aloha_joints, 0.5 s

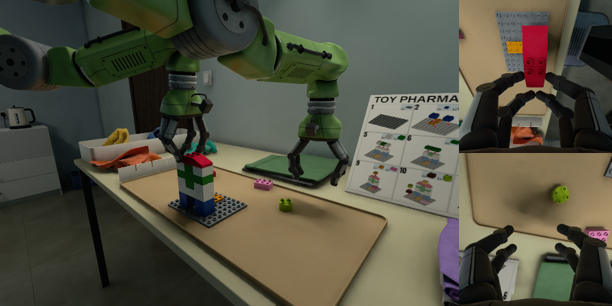R joints 0 23 41 25 146 108 39, 618 -199 840, 0 0 -100, -28 96 0, 70, tips 18 -43 147, 18 43 147, -18 43 146, -18 -42 147. L joints -36 -32 81 57 51 -144 96, 375 14 905, -1 14 -99, -100 -7 0, 31, tips 18 23 145, 18 -24 146, -18 -7 146, -18 8 146. Torso joints 744. Base. Camera 118 -455 1031, 63 74 -24, 75 -66 -3
[-0.633, -0.551, 1.414, 0.989, 0.890, -2.522, 1.673, 0.25, 0.018, 0.023, 0.145, 0.018, -0.024, 0.146, -0.018, -0.007, 0.146, -0.018, 0.008, 0.146, 0.004, 0.397, 0.724, 0.431, 2.542, 1.885, 0.679, 0.56, 0.018, -0.043, 0.147, 0.018, 0.043, 0.147, -0.018, 0.043, 0.146, -0.018, -0.042, 0.147, 0.744, 0.000, 0.000, 0.000]

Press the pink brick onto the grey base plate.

[-0.518, -0.598, 1.544, 0.945, 0.953, -2.604, 1.712, 0.47, 0.018, 0.038, 0.146, 0.018, -0.037, 0.147, -0.018, -0.035, 0.147, -0.018, 0.035, 0.147, -0.109, 0.278, 0.760, 0.565, 2.583, 1.822, 0.822, 0.55, 0.018, -0.043, 0.147, 0.018, 0.044, 0.147, -0.018, 0.043, 0.146, -0.018, -0.043, 0.147, 0.744, 0.000, 0.000, 0.000]
